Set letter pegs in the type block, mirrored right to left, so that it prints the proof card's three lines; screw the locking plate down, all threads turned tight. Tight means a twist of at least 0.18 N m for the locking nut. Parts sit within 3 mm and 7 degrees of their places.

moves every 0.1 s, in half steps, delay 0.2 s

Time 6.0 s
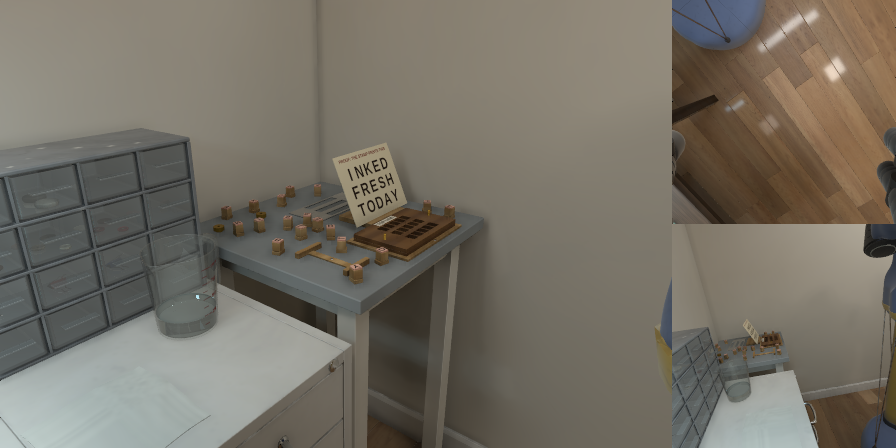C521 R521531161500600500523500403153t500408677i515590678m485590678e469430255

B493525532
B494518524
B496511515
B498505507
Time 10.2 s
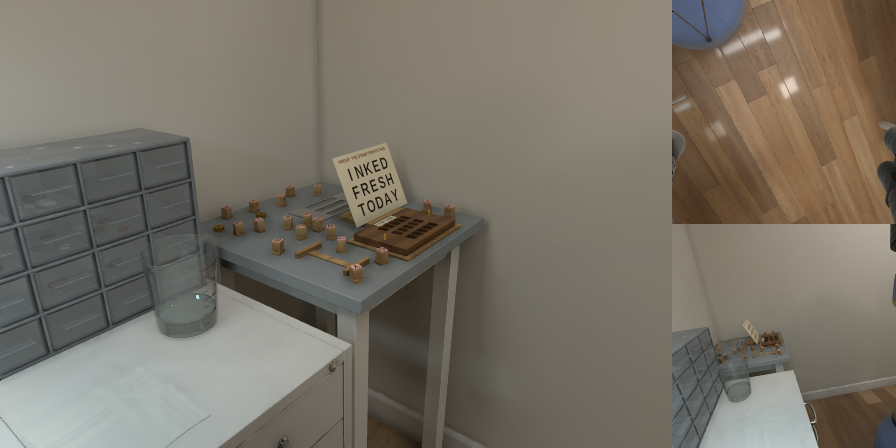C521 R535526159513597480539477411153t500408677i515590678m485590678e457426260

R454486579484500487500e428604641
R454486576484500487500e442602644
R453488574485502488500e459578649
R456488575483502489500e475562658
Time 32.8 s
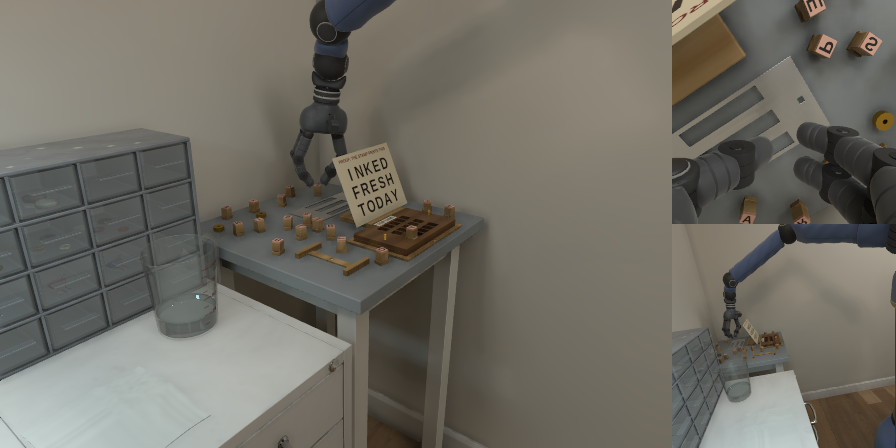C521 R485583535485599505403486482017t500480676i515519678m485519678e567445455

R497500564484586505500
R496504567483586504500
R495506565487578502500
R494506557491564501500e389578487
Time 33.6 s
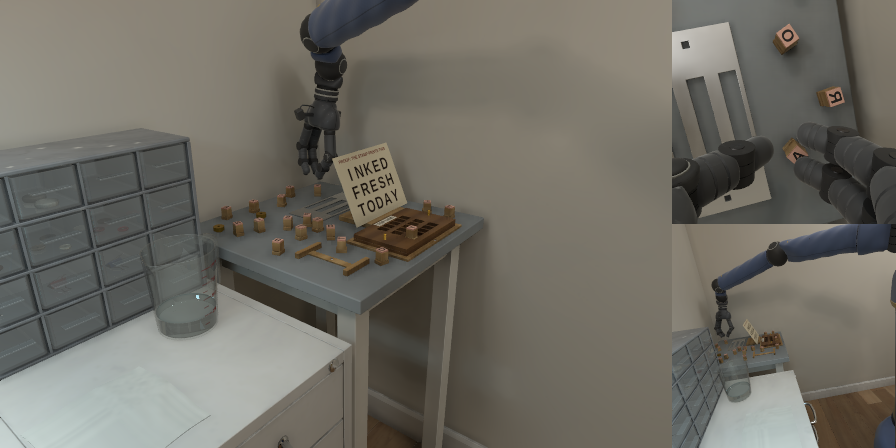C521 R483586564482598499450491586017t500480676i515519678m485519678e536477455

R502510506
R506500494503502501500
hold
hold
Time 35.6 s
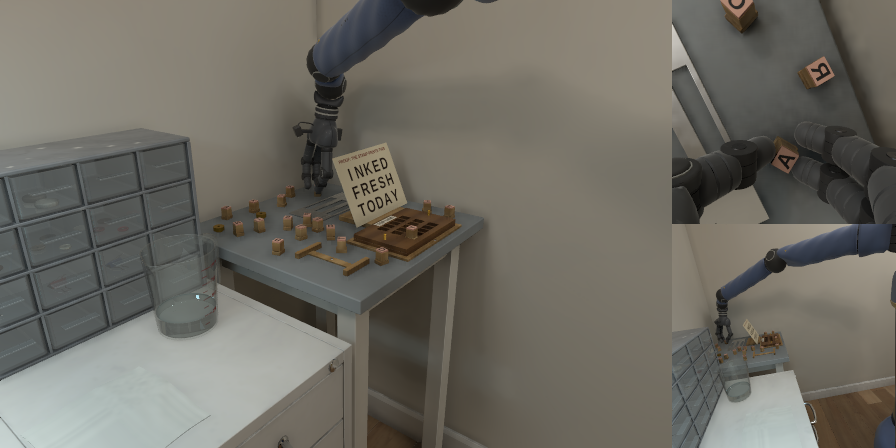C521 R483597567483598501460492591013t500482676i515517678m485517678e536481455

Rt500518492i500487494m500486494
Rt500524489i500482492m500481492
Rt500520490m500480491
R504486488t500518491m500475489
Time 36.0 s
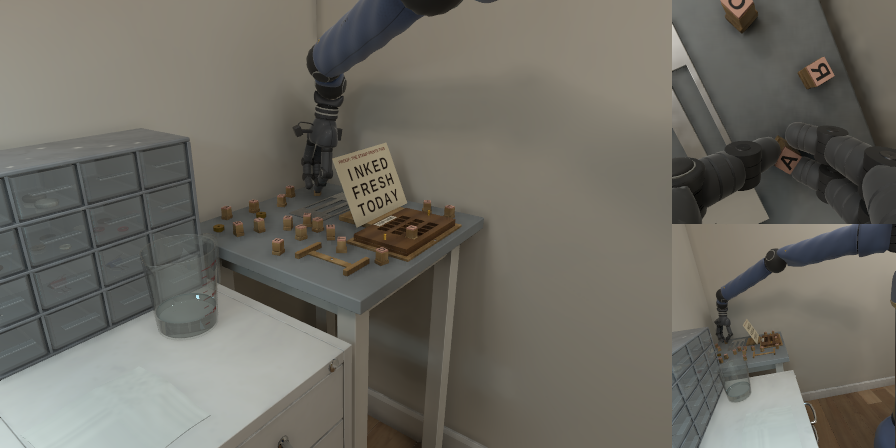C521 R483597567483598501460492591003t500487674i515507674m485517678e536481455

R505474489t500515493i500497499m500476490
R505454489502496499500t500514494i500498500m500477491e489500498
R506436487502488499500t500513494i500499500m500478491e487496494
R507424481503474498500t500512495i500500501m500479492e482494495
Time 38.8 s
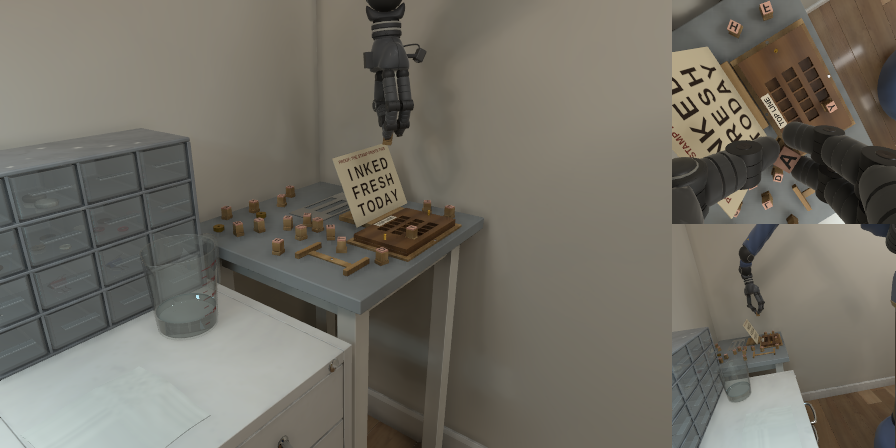C521 R527550506506599488536487408005t500485676i515508675m485516678e568396431

R537562447489424505500
R532578455489424505500
R525588465488428503500
R517590475489438505500
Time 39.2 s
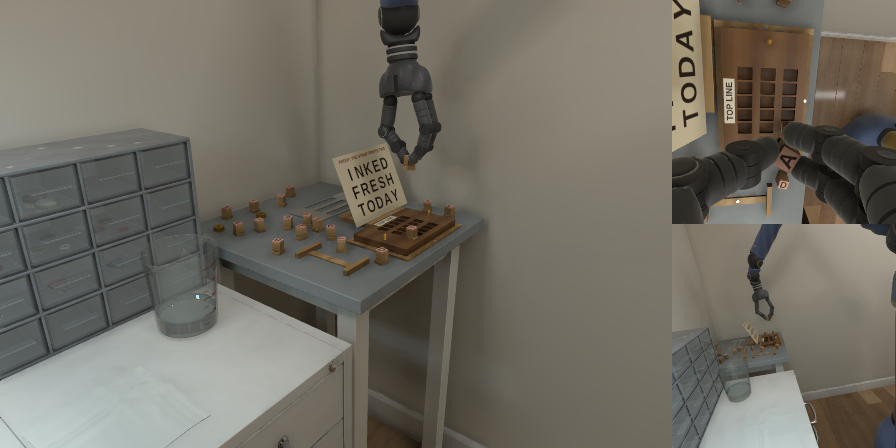C521 R535562494511598486581483444005t500485676i515508676m485516678e560393429

R512580485492454503500
R506566491497470502500
R503542493498484501500
R502518496
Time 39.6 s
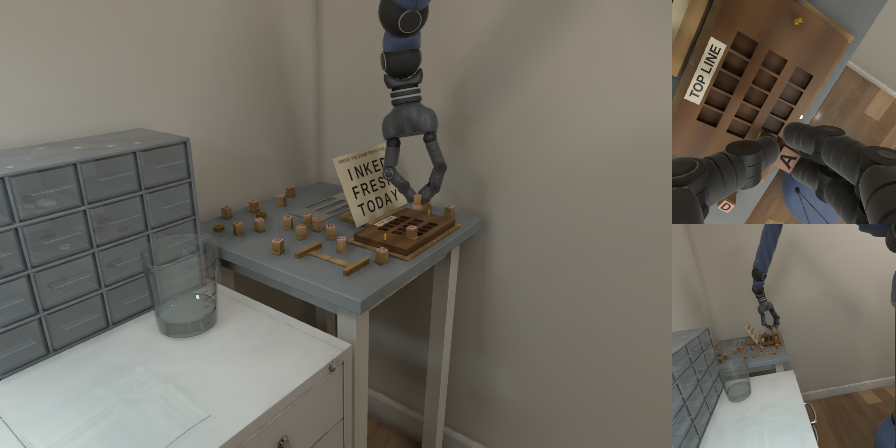C521 R539581490515598484597483482005t500485676i515508676m485516678e549403434

hold
hold
R497510499501498504500
R496524501502496506500
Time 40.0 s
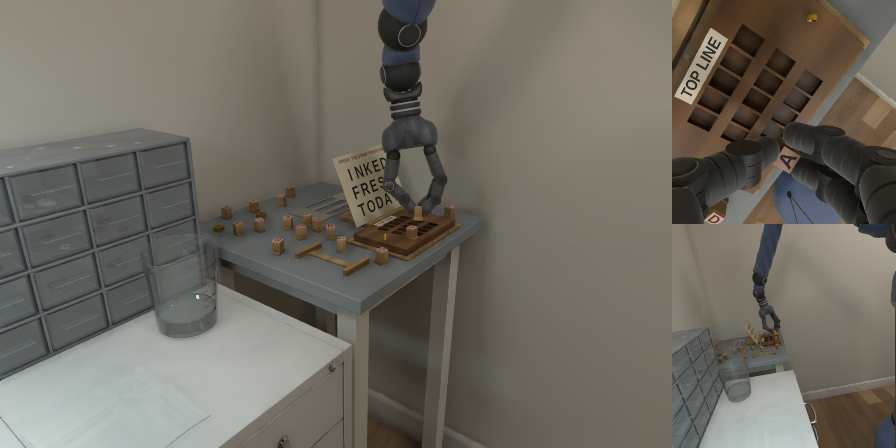C521 R539586490515598484598483487005t500485676i515508676m485516678e546407436

R496528498
R497522495501500502500
R498512494
R501506497
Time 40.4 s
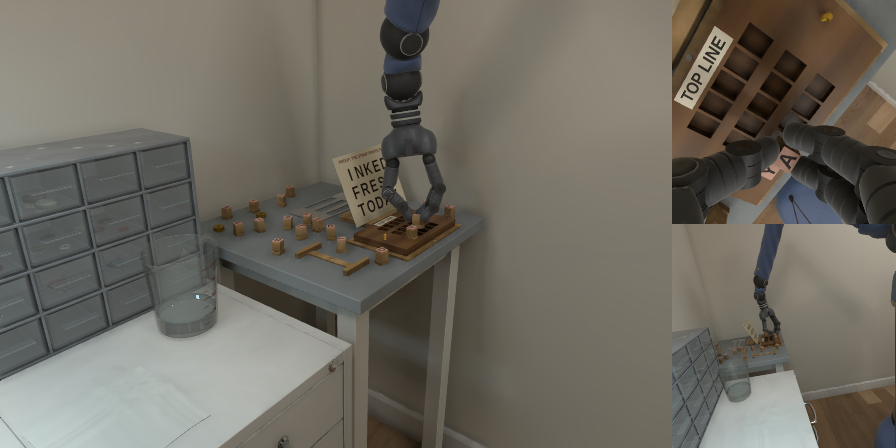C521 R538591490513598485598485488005t500485676i515508676m485516678e546410438

R500502500
R501500502
R501500502
R501498502
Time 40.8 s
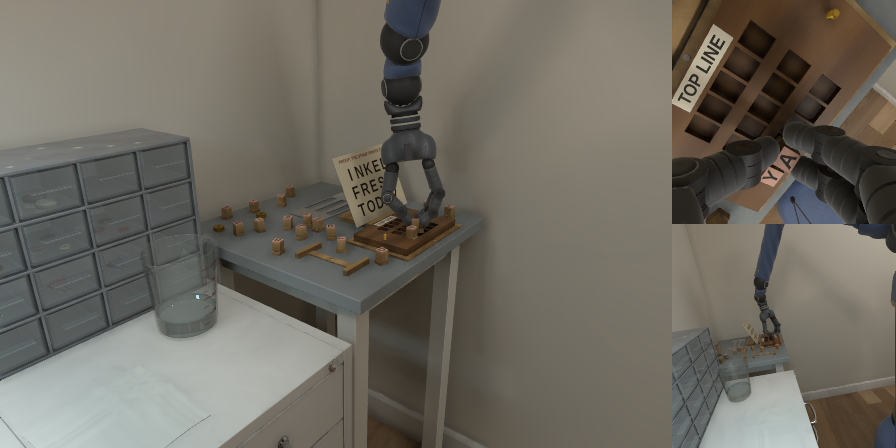C521 R538592490512598485598486488005t500485676i515508676m485516678e546411439

R501498497509500499500
R500498493517498496500
R497498488521498496500e487496494
R498498489521500496500
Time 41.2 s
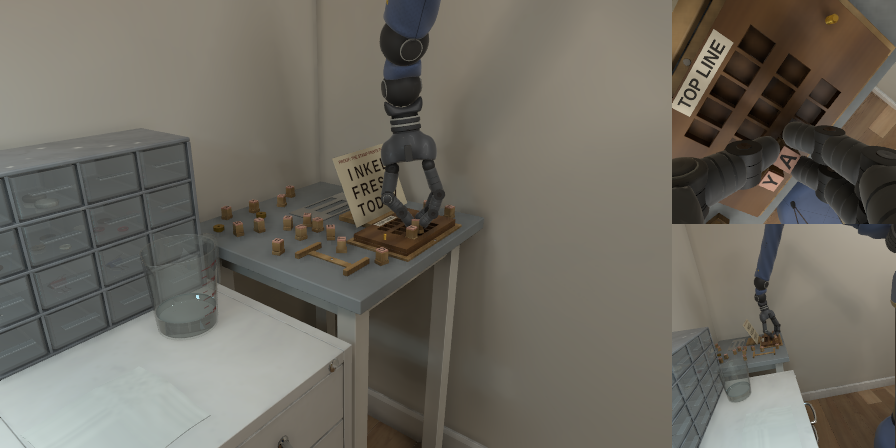C521 R538593490513599489598486488005t500485676i515508676m485516678e546411438

R498498489522500497500
R501500490522500497500
R502498492513500498500
R502498496
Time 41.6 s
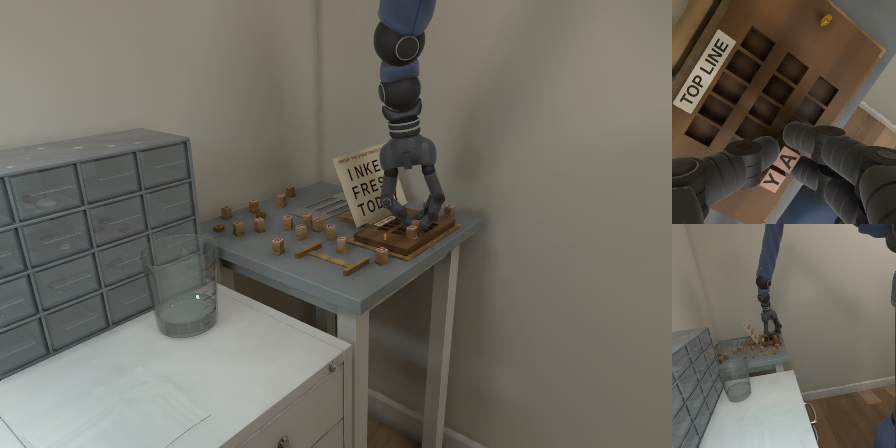C521 R537593488515599504598485486005t500485676i515508676m485516678e544408436

hold
hold
Rt500504498m500492497
R501496497t500501499m500497499
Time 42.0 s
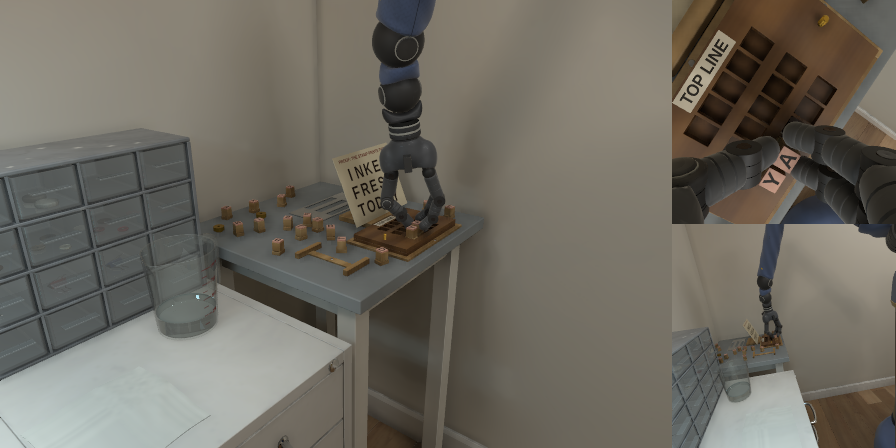C521 R538593488516598508598485485005t500485676i515508676m485516678e543407435

Rt500499500i500501500m500501500
Rt500498500i500502500m500502500
Rt500497500i500504500m500503500
Rt500497500i500504500m500503500
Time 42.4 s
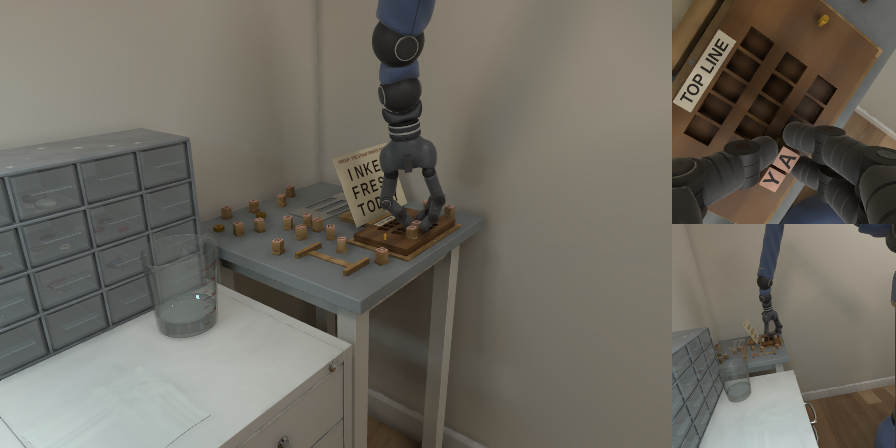C521 R538593488516598508598485485008t500483676i515509676m485517679e543407435

hold
Ri500504501m500500499
Rt500499500i500505502m500499500
Ri500505502m500499500
hold
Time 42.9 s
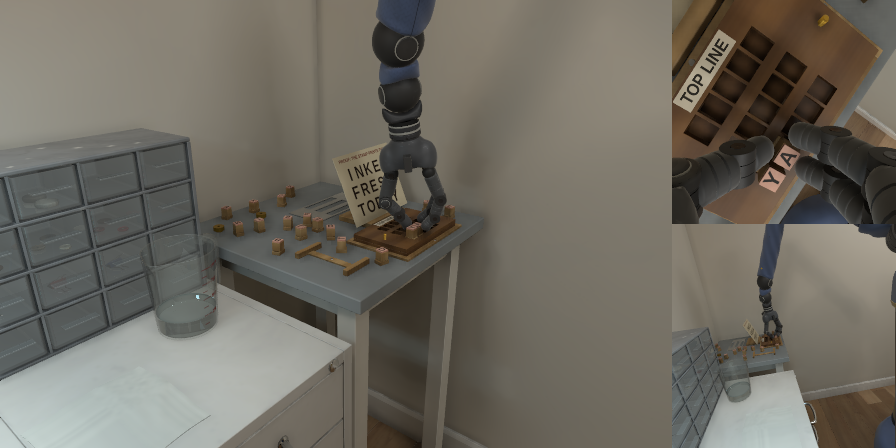C521 R538593488516598508598485485014t500480676i515513676m485520678e543407435

R500492500i500502501
R500488500
R501480497
R499472496500498500500i500501500
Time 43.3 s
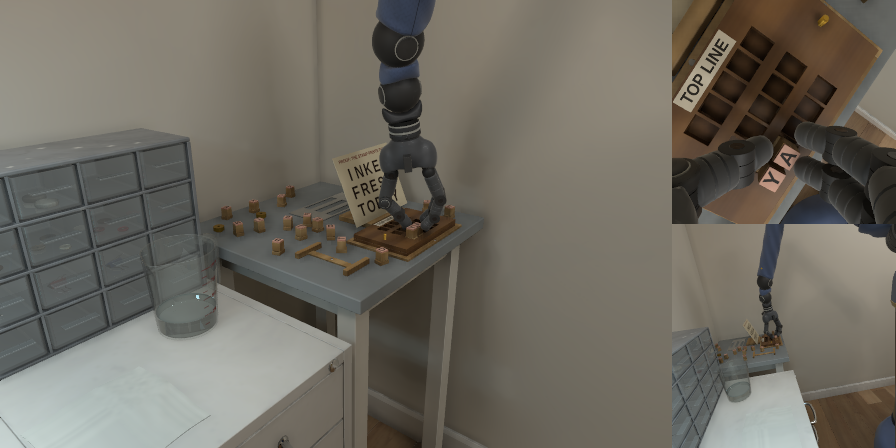C521 R537593488516598508598485485017t500480676i515518678m485519678e543406435

R491462487500494500500
R480462473499484503500
R471472459496460505500
R464486452496438508500
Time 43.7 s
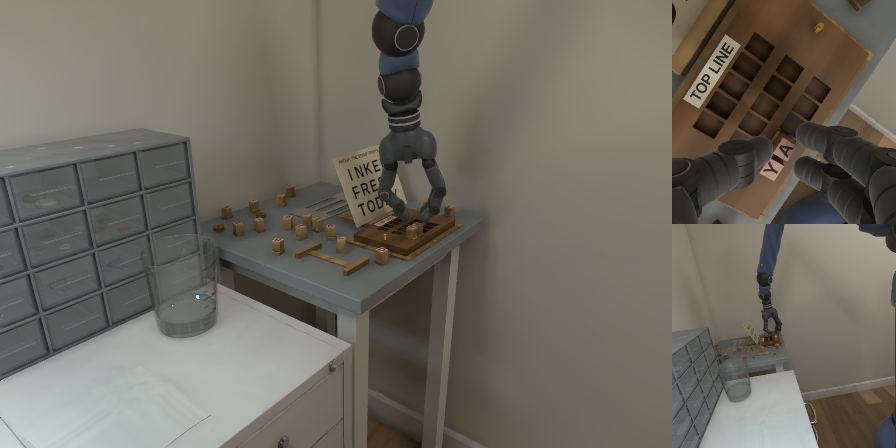C521 R536587486515598508598485489017t500480676i515519678m485519678e544400431

R464496452496426508500
R467500454498422508500e491496494
R469504456500422507500e493500497
R469506456501424509500
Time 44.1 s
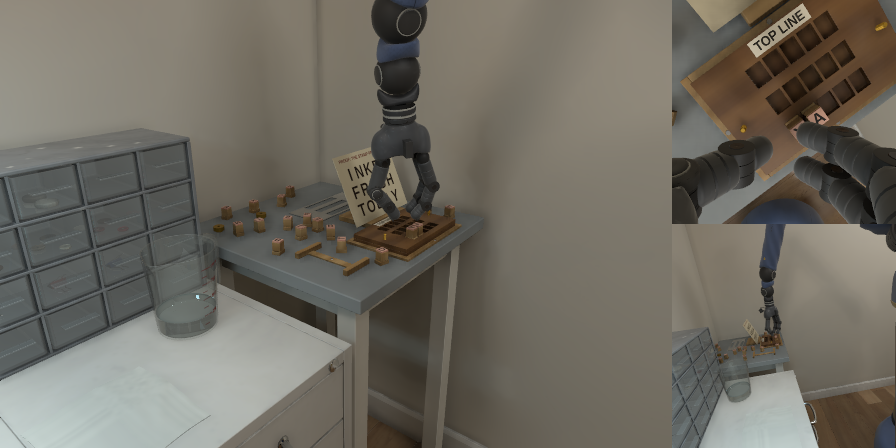C521 R529584478507599511596490527018t500480676i515519678m485519678e541396427

R467506454503426508500
R467508454506432506500
R470516458505452504500
R476520468502472503500
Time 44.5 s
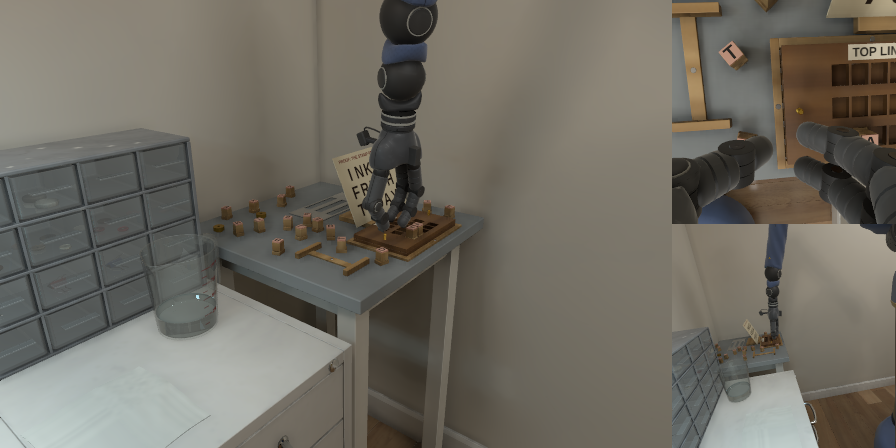C521 R522586469495599513566493575018t500480676i515519678m485519678e540394425

R488512482
R498502494
R503496498501500502500
hold
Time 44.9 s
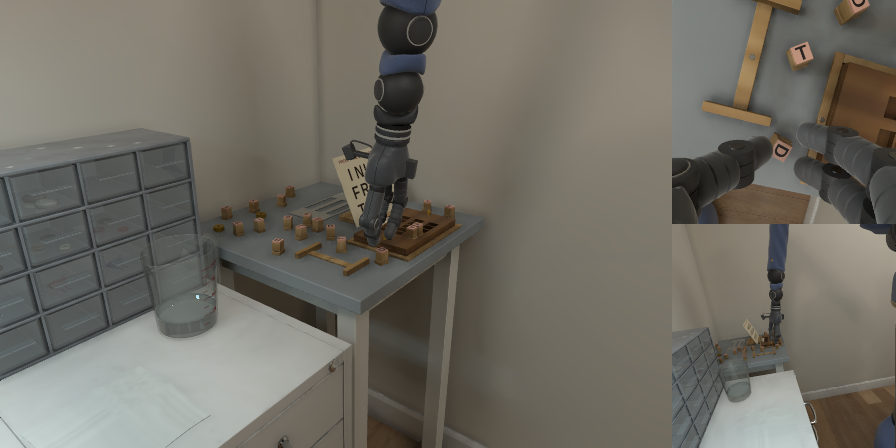C521 R516590462490599514546492588018t500480676i515519678m485519678e537396426

R502496499500500500500
hold
R502502499t500498500i500502500m500502500
R502516499
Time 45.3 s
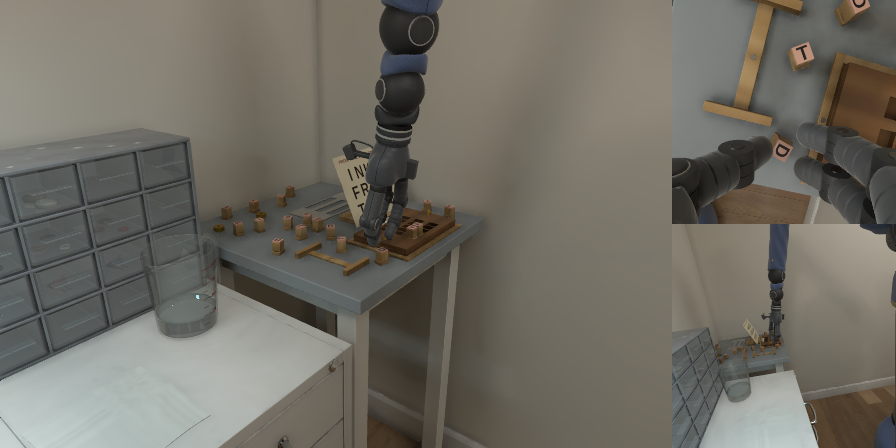C521 R516589462490598514546492588018t500480676i515519678m485519678e537396426

R501530497
R502534499
R502528499
R502512499500500500500
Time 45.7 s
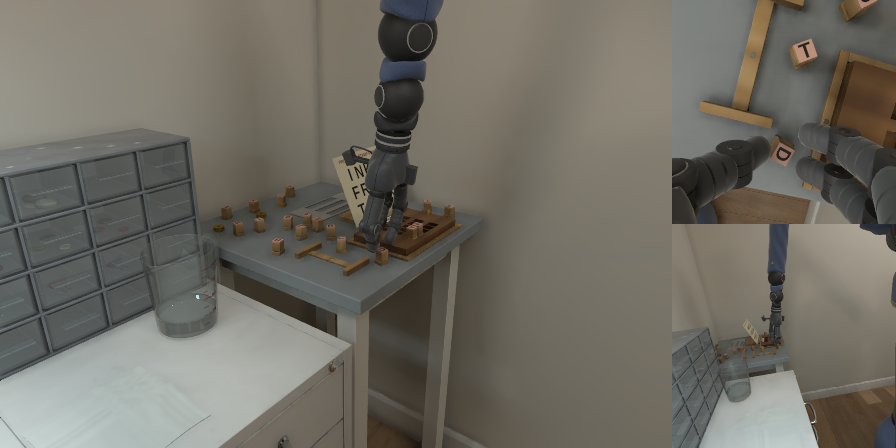C521 R516593462490598514546492588021t500478676i515521678m485521678e536400428

R502502496
hold
hold
Rt500504500i500496500m500495500
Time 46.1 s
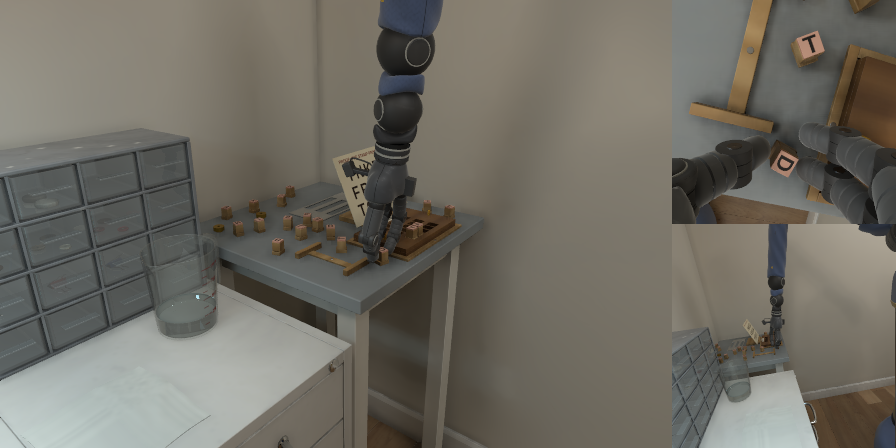C521 R516597462490598514546492588021t500478676i515521678m485521678e535403430

Rt500505500i500495500m500494500
Rt500505500i500495500m500494500
Rt500504500i500495500m500496500
Rt500509497i500494498m500493497
